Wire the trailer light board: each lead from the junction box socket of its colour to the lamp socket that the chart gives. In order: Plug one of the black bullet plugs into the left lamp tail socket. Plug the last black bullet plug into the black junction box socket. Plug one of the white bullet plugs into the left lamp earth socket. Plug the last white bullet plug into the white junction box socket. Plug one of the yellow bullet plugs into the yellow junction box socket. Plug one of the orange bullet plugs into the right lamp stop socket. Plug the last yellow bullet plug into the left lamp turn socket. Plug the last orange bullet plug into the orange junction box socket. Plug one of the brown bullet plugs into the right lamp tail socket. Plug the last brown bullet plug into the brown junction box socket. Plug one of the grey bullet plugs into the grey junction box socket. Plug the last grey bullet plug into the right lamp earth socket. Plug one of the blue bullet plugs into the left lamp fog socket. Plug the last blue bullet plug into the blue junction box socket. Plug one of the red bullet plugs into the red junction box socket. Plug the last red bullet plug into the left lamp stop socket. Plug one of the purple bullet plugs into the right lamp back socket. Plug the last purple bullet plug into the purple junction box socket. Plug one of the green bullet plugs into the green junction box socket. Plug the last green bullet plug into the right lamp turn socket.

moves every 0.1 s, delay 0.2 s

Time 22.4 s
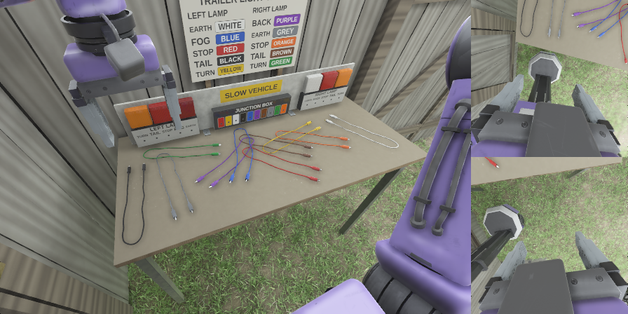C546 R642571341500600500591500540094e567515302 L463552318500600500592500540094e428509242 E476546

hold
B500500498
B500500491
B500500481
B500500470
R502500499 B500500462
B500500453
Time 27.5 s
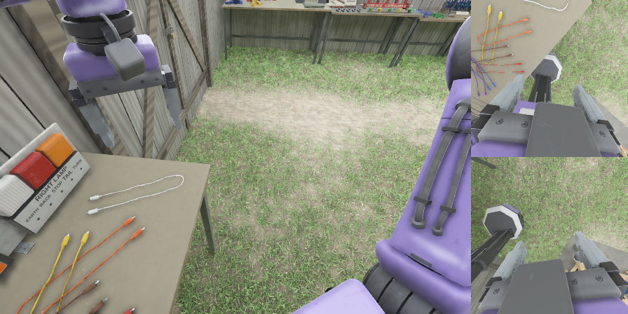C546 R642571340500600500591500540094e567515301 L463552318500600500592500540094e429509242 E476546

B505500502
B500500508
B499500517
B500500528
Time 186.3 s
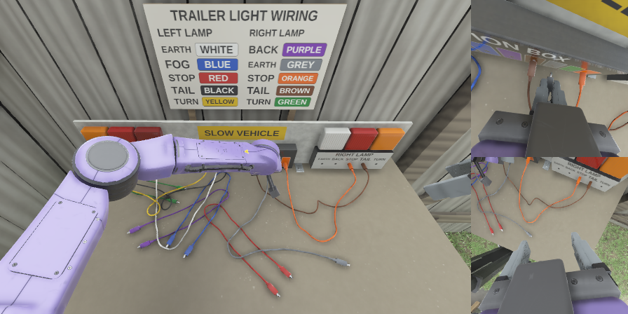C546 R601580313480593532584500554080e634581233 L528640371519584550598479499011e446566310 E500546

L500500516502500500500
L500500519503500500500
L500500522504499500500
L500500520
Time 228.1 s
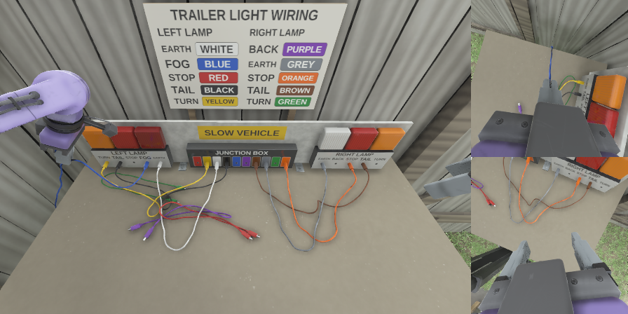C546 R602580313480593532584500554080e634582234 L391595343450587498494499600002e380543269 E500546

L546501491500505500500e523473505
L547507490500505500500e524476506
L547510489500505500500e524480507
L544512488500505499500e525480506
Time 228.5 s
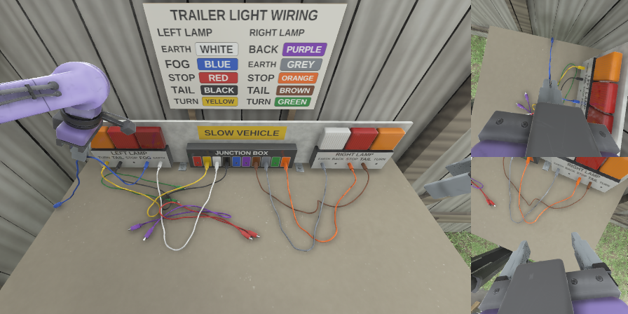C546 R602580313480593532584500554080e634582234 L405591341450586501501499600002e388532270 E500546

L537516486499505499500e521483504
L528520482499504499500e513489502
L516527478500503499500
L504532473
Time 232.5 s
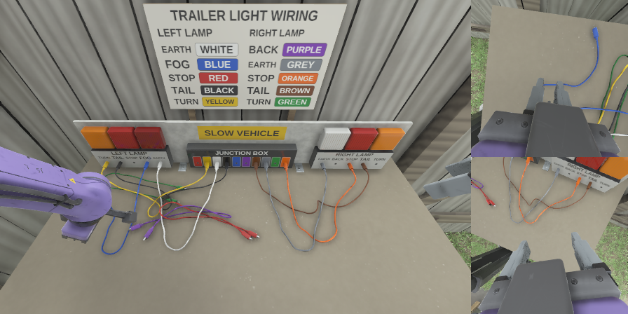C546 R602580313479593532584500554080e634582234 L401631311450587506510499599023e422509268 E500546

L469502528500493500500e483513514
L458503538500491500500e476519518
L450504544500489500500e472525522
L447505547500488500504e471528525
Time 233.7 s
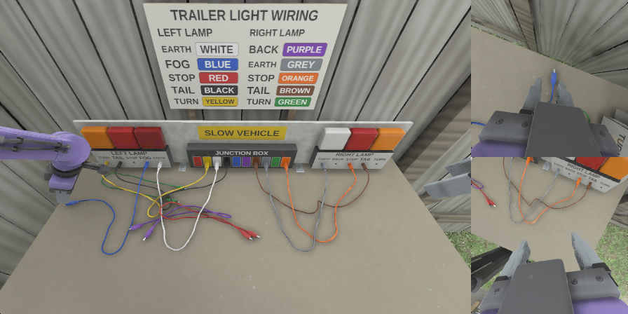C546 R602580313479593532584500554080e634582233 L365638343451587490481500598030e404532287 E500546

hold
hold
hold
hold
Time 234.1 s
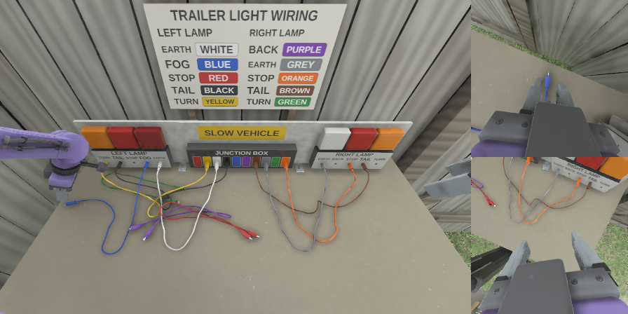C546 R602580313479593532584500554080e634582234 L362639346451587490480499598030e403536289 E500546

L499506500500499500500
L498513499500498500500
L497523499500496500500
L496530499500496500500e498521512
L496528500500496500500
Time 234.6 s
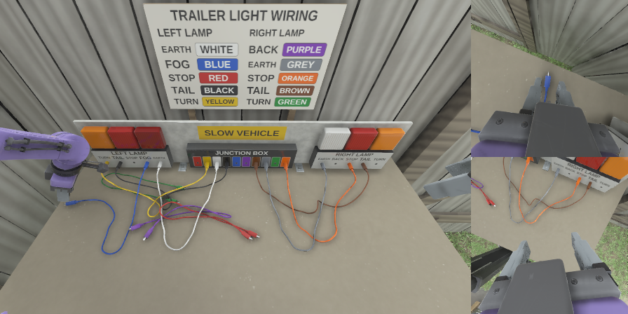C546 R602580314479593532584500554080e634582234 L362641346451587490479499598030e403537290 E500546

L497523500500497500500
L498513500
L500506499500499500470
hold
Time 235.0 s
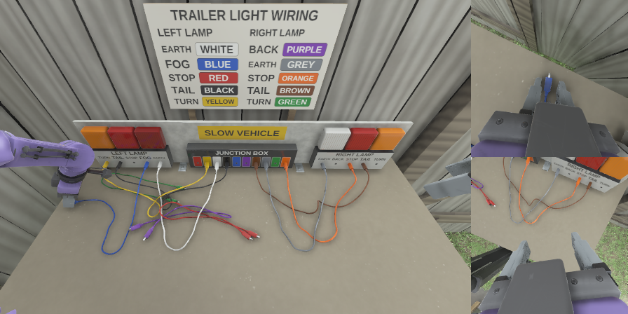C546 R602580313480593532584500554080e634582234 L361650345452587488474500597030e403543293 E500546

L500500500
hold
L500499500
L500491500
L501480500500501500500
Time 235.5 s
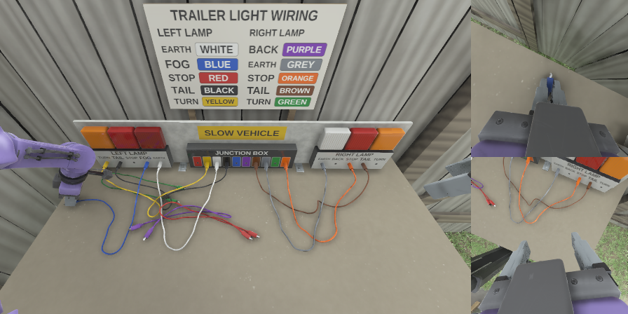C546 R602580313479593532584500554080e634582234 L361651345452587487474500596011e403545294 E500546

L509466501500504500500
L519456502500507500500e505468482
L536452505500513500500e511461479
L551452507500519500500e516460478
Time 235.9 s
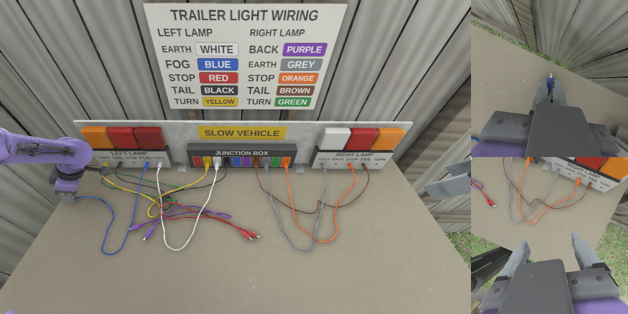C546 R602580313480593532584500554080e634582234 L362644346452587489476499597011e403541292 E500546

L562454509499524500500e521460478
L568456509499526500500e522463477
L570457509499527500500e520467477
L571458509500527500500e519471477
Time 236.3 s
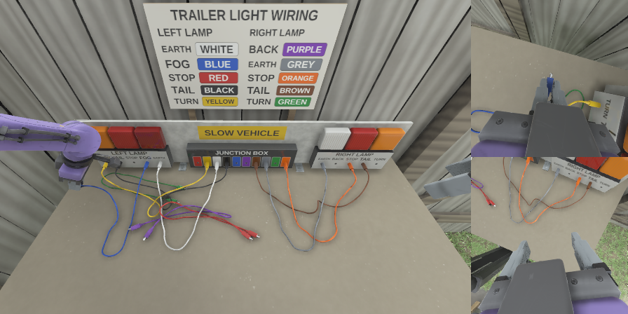C546 R602580313480593532584500554080e634582234 L378629348450587499497499600011e408528286 E500546

L571463510500528500500e517477480
L572468510500528500500e516482484
L574478510500528500500e515488490
L575486510500528500500e516492497
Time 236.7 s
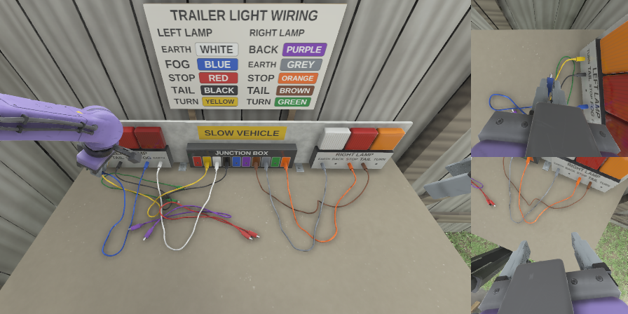C546 R602580313480593532584500554080e634582234 L401615351452586514527499596011e414518278 E500546

L577497511500529500500e517497504
L578506511500530500500e519501510
L579516511500530500500e521506517
L580522510500530499500e524509521
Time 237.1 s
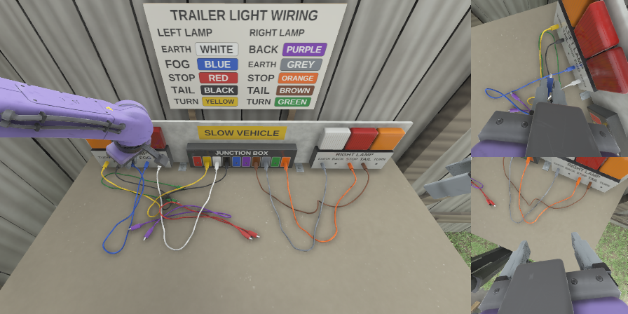C546 R602580313480593532584500554080e634582234 L425611354458586529556500583011e420514276 E500546

L581526510500530499500e526513524
L581528510500531499500e527516525
L582529509500531499500e528519526
L582529509500531499500e529522526
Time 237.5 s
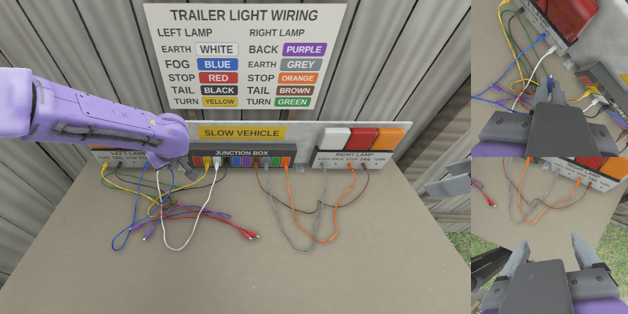C546 R602580313480593532584500554080e634582234 L451618358469586541580500560011e427517282 E500546

L582528509500531499500e530525526
L581528509500530499500e529528526
L575528510500528499500e527531525
L567527513500525499500e525533524
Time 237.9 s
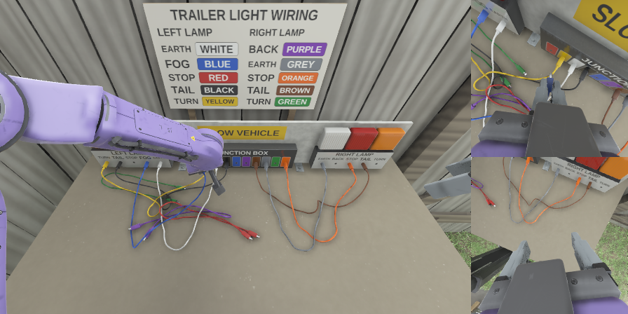C546 R602580313480593532584500554080e634582234 L477627361485586548596500529011e437523290 E500546

L551526518500519499500e520533521
L535524521500513499500e514532519
L519519521e508527515
L508514518501503500500
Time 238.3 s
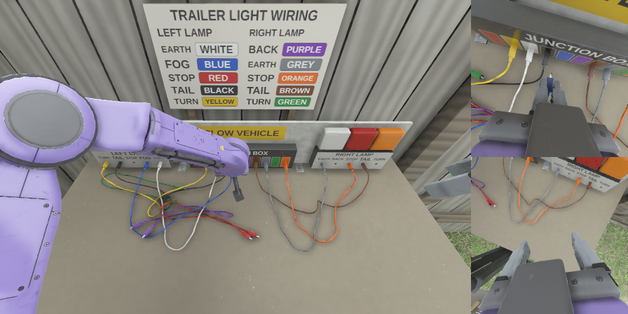C546 R602580313480593532584500554080e634582234 L498635365498587550600500503011e446533298 E500546

L502508512
hold
hold
hold
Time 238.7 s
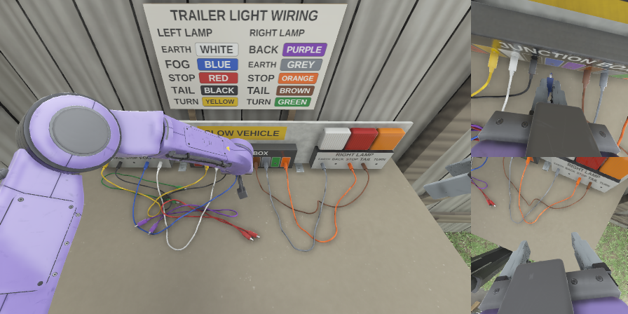C546 R602580313480593532584500554080e634582234 L501640370500586550600500499011e448541302 E500546

hold
hold
hold
hold
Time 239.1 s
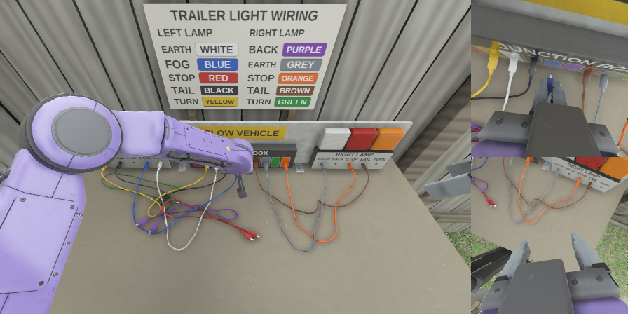C546 R602580313479593532584500554080e634582234 L501640370500586551600500499011e448541302 E500546

hold
hold
hold
L500500505
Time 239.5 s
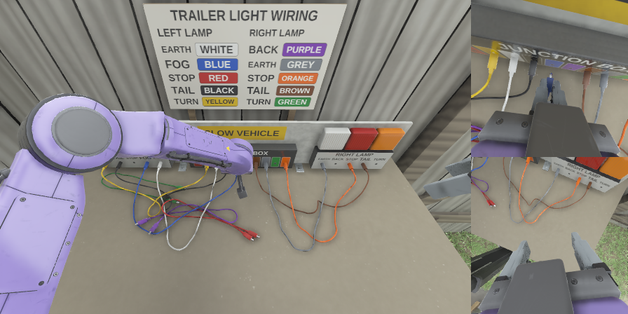C546 R602580313479593532584500554080e634582234 L501640370500586551600500499011e448541302 E500546

L500500509
L500500513
L500500514
L500500515501500499500
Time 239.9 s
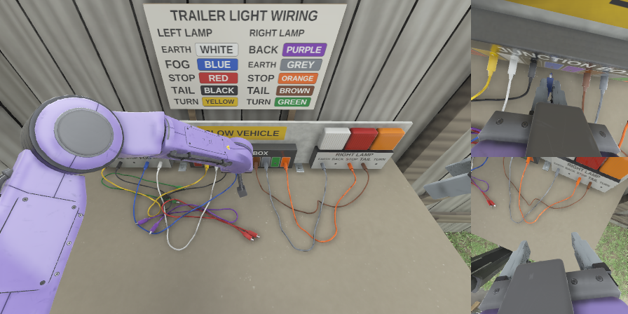C546 R602580313479593532584500554080e634582234 L501640372500586550600500499011e448542303 E500546

L500500516502500499500
L500500519
L500500522503500500500
L500500521
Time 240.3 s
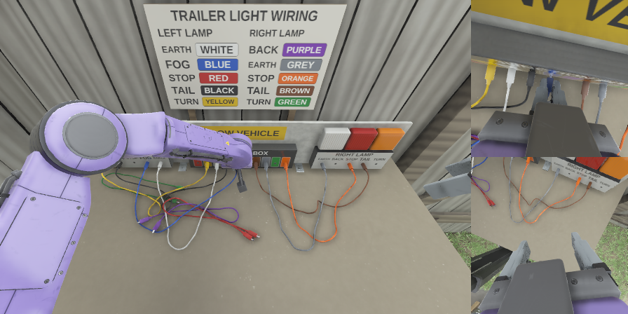C546 R602580314480593532584500554080e634582234 L501640376501586551600500499011e448544304 E500546

L500500516
L500500510502500500500
L500500503501500500500e497498499
L500500501e497497499
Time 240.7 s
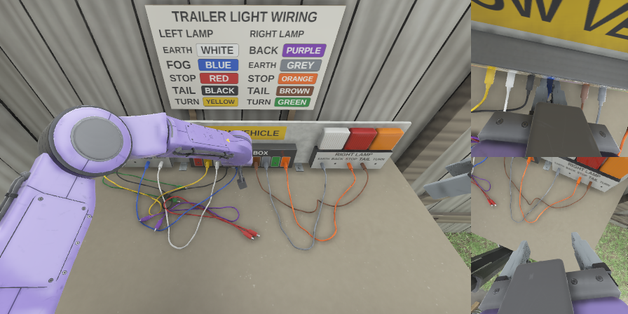C546 R602580314480592532584500554080e634582235 L501640379500586550600500499012e449547306 E500546

hold
hold
L500500502
hold
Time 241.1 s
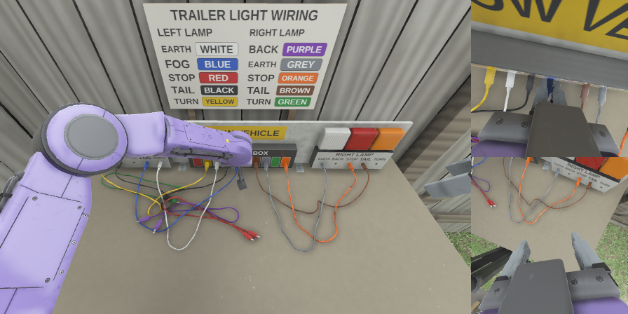C546 R602580314480593532584500554080e634582234 L501640377500586550600500499011e448546304 E500546

hold
L500500502500500500512
hold
hold
hold
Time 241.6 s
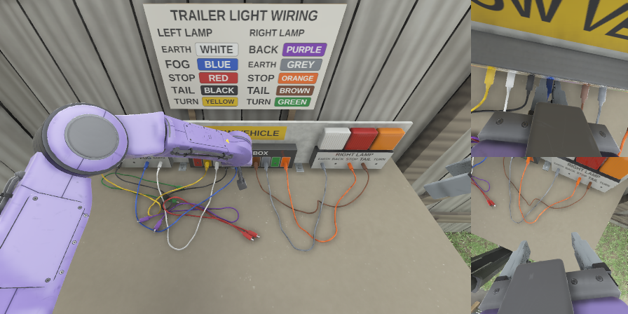C546 R602580314479593532584500554080e634582234 L501640378500586550600500499024e448546305 E500546

R494503502500499500496 L500497499
R484508504500496500500 L500490495
R468517508500492501490 L496479487500501500500
R451525512501488501500 L489468478500502499500
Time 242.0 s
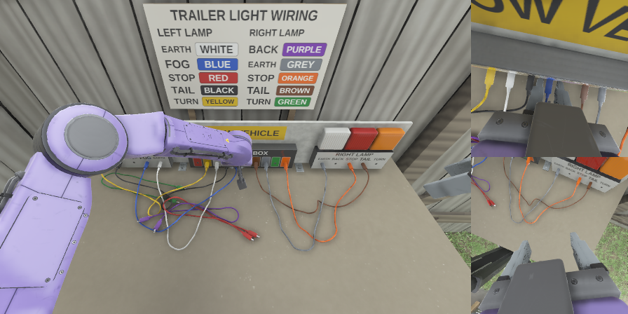C546 R601581314479593532584500554076e634582234 L501640378500586550600500499023e448546304 E500546

R438532515502484502491 L475462471499504499507e465461481
R431535516503483502500 L459461466498506500500e448460476
R428537517503482502491 L444463464497509501506e434464471
R428537517502482502500 L436465462497510501500e425470465
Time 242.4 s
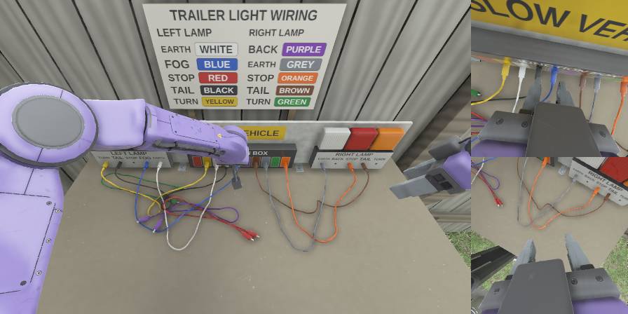C546 R586589318474592529576501565057e634579236 L496630371502586550600500496030e443537301 E500546

R428537517502481502491 L433466461497511501507e420478458
R429537516502481503500 L432467461497511500500e417488452
R429537516502481503491 L432467461497511501506e416498446
R429537517502482503500 L432467461497511501500e417509441
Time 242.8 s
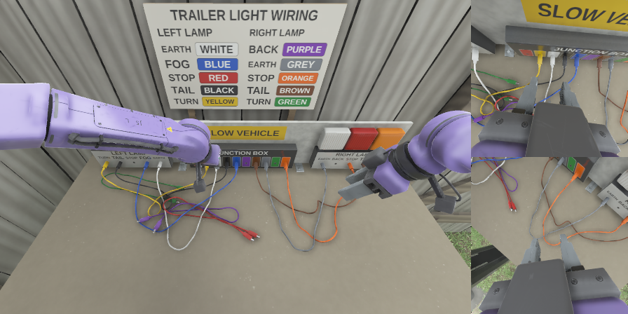C546 R563601323467591525561501579039e634568244 L477618359507588548599500485044e421526290 E500546

R428537517502482503491 L432467461496511501506e421521436
R428538517502482503500 L432467461496511501500e422539434
R428538517502482504497 L433468460496512501506e424565436
R428537517502482504500 L434468460496512501500e431591442
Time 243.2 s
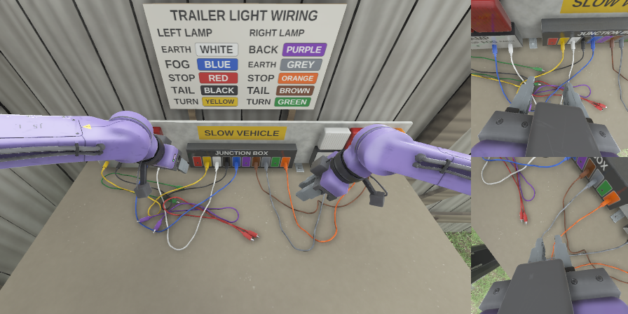C546 R540613329461590519544501590021e627553262 L455607347512589544596500474056e393527272 E500546

R428537516502481504500 L433468460497512502506e447607451
R428537516501481504500 L432468461497511502500e466604459
R430537516501482504500 L430468462497511503506e482588465
R432535515501483504500e445529547 L430468462497511503500e494564468
